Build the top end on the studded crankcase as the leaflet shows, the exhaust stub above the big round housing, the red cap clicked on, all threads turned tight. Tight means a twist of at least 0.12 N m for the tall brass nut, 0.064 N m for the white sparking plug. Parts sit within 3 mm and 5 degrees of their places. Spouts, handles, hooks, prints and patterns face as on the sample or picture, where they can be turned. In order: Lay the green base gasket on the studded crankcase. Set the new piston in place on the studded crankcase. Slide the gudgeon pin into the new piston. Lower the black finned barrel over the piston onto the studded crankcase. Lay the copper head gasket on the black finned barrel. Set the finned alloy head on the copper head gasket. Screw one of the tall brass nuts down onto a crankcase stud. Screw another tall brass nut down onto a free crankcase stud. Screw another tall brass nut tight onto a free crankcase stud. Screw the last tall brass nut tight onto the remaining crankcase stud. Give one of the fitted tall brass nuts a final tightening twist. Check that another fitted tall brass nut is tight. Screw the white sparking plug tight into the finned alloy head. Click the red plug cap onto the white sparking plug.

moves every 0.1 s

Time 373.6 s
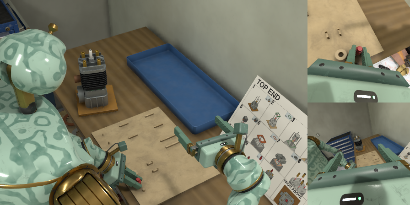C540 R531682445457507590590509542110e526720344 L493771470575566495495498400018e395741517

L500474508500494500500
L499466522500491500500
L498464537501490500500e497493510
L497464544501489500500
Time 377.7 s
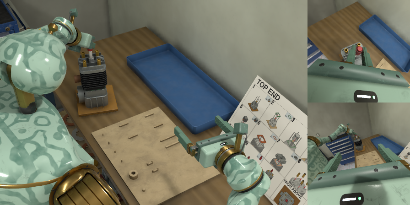C540 R531682445457507590590509542110e526720344 L447711588532567567591499458018e361694540

L499506499
L499506500
L500505500
L500505500
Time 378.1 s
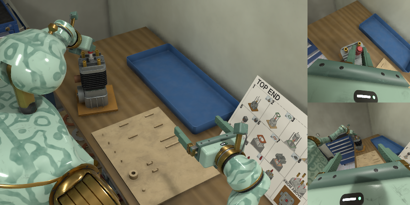C540 R531682445457507590590509542110e526720344 L447714587532567567591499458018e360694540

L499506500
L499507500
L499509500
L500512500
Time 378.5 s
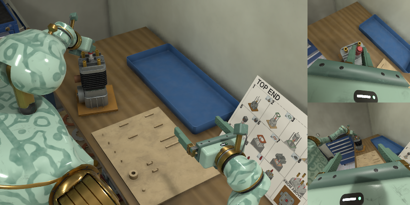C540 R531682444457507590590508542110e526720344 L447714587533566568591499458018e359694540

L500514500
L500517500
L500519500
L500501502500500500500
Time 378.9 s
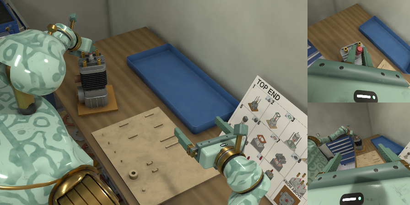C540 R531682444457507590590508542110e526720344 L447714587533564570591499458018e359694539

R500500503
hold
hold
hold
